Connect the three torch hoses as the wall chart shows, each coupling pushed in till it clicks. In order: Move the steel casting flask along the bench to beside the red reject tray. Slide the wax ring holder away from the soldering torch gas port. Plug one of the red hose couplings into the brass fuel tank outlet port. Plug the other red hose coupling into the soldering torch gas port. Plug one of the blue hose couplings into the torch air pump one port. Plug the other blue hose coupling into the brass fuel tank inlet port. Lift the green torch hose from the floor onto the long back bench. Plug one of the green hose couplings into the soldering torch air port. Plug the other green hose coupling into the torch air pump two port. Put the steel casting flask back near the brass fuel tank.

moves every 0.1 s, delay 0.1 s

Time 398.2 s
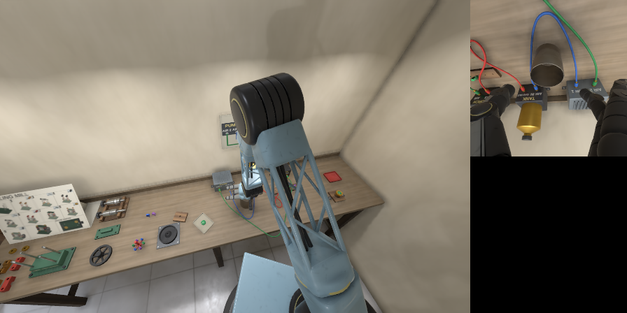C544 R519709384499589545400500499127t500422677i530621661m500573678r470621661e514538322 E515545

R500472487498500499500r500504496
R500476489498500499500i500503497r500502498
R500481491t500501499
R501486494499500500500i500503497
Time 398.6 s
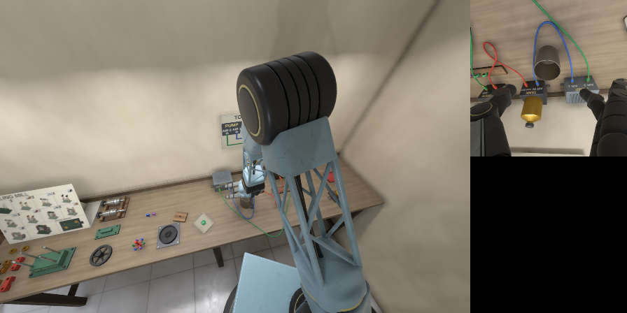C545 R519697378500590543400500499125t500425677i530619662m500573678r470625657e517527310 E515545

R500493497i500503497
Ri500506494
hold
hold
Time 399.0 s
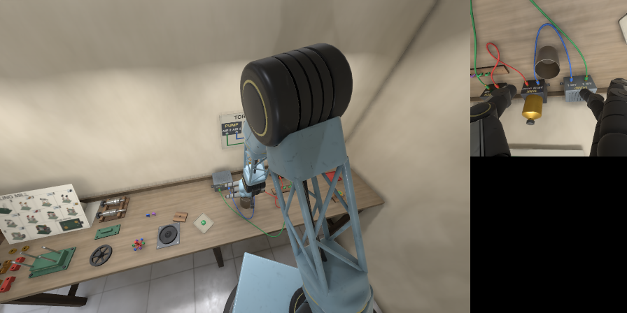C545 R519694377500591542400500499124t500425676i530618663m500573678r470625656e519524305 E515545

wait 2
R501500500
hold
R501500500
hold
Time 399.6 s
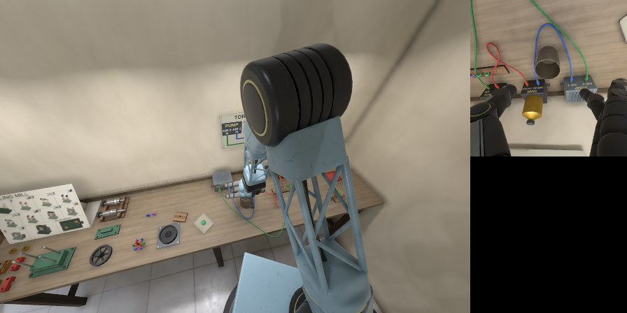C545 R519695377500591542400500499124t500425676i530619662m500573678r470625656e519524306 E515545

hold
hold
hold
hold
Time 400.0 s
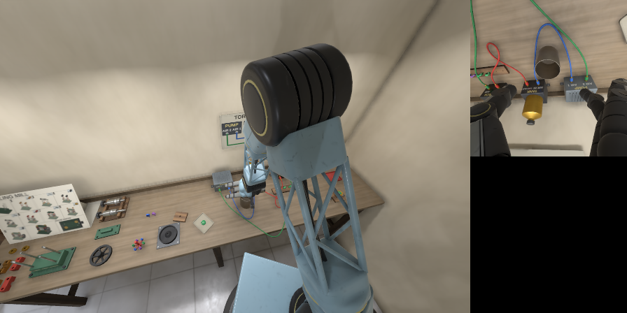C545 R519695377500591542400500499124t500425676i530619662m500573678r470625656e519524306 E515545

hold
hold
hold
hold
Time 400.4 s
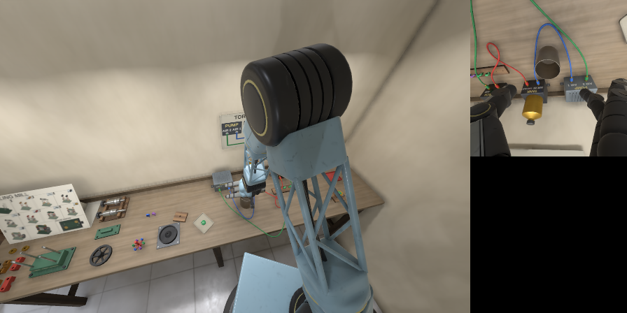C545 R519695377500591542400500499124t500425676i530619662m500573678r470625656e519524306 E515545

done
